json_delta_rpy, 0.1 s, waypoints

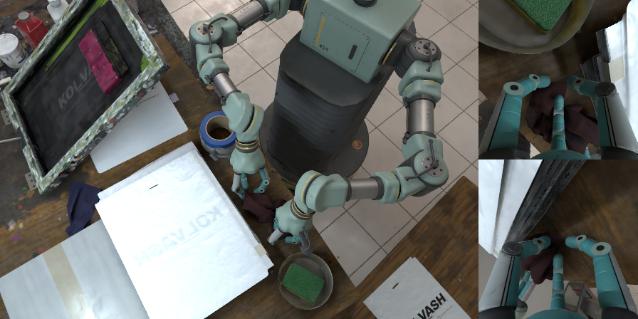R 616 65 23, 36 35 -87, -93 7 -36, 29, tips 0 -23 146, 19 11 146, -20 11 146. L 659 214 18, 33 -6 -94, 93 -16 33, 33, tips 0 25 147, 21 -11 146, -21 -11 146. Camera 901 269 1029, -31 -26 -91, -64 77 0

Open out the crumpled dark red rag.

{"right": {"position": {"x": 0.6, "y": 0.1, "z": -0.7}, "grip": 0.21, "thumb": {"thumb_x": 0.0, "thumb_y": 1.9, "thumb_z": 0.0}, "index": {"index_x": -0.6, "index_y": -0.8, "index_z": 0.3}, "middle": {"middle_x": 1.3, "middle_y": -1.0, "middle_z": 0.1}}, "left": {"position": {"x": 0.3, "y": -0.3, "z": -3.8}, "rotation": {"roll": 0.0, "pitch": 0.2, "yaw": 0.0}, "grip": 0.24, "thumb": {"thumb_x": 0.0, "thumb_y": -2.5, "thumb_z": 0.0}, "index": {"index_x": -1.4, "index_y": -1.0, "index_z": 0.9}, "middle": {"middle_x": 0.5, "middle_y": -0.9, "middle_z": 0.9}}}
